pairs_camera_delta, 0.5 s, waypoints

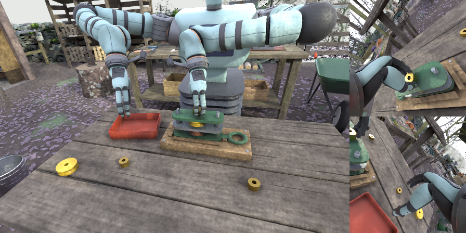R -141 -30 532, 6 86 50, 12 49 -86, 72, tips 12 -3 104, 18 81 105, 3 82 105. L 66 -20 530, 7 87 50, -10 -49 87, 22, tips 12 -22 104, 18 -56 105, 3 -56 105. Base. Camera 377, -7 -86 -50

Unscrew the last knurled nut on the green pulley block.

R: position x=+1 y=+0 z=-1 rotation rx=+0.0 ry=+0.0 rz=+0.0 grip=-1 thumb thumb_x=+0 thumb_y=+0 thumb_z=+0 index index_x=+0 index_y=+0 index_z=+0 middle middle_x=+0 middle_y=+0 middle_z=+0 | L: position x=+1 y=+0 z=+1 rotation rx=+4.1 ry=+48.4 rz=+28.2 grip=+8 thumb thumb_x=+0 thumb_y=+3 thumb_z=+0 index index_x=+0 index_y=-4 index_z=+0 middle middle_x=+0 middle_y=-4 middle_z=+0 | base forward=+0 left=+0 turn_left=+0.0
